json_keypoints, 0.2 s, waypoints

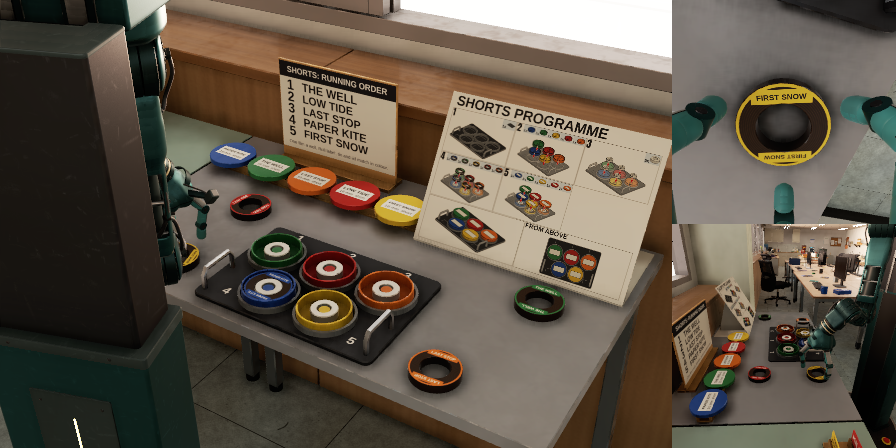R 390 128 42, 0 0 -100, -83 56 0, 99, tips 0 -58 152, 50 29 152, -50 29 152. Base. Camera -874 -559 954, 81 24 -53, 26 -96 -2
{"arm": {"points": [390.0, 127.8, 161.7, 439.2, 94.6, 41.5, 339.9, 160.9, 41.9], "thumb": [0.0, -58.2, 152.5], "index": [50.0, 28.8, 152.4], "middle": [-50.3, 29.1, 152.4]}, "base": [0.0, 0.0, 0.000]}

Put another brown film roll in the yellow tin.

{"arm": {"points": [390.5, 128.4, 156.5, 440.3, 95.7, 36.3, 340.4, 162.4, 36.8], "thumb": [0.0, -58.7, 152.4], "index": [50.1, 28.7, 152.3], "middle": [-50.9, 28.7, 152.4]}, "base": [0.0, 0.0, 0.001]}
